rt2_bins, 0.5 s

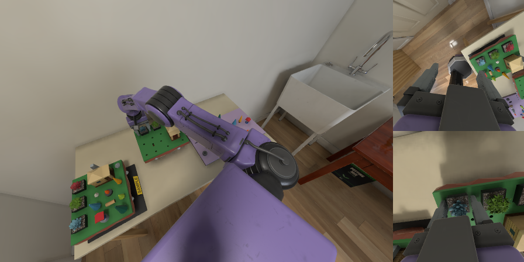R 651 -165 103, 0 0 -100, -26 -97 0, 56. L 400 390 342, 0 0 -100, 50 -87 0, 94. Base. Head -45 53. Camera 102 -52 717, 42 -43 -80, -71 -70 0

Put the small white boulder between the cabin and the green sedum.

0 127 126 165 128 128 128 102 128 128 128 128 128 128 0 128 128 128 128 128
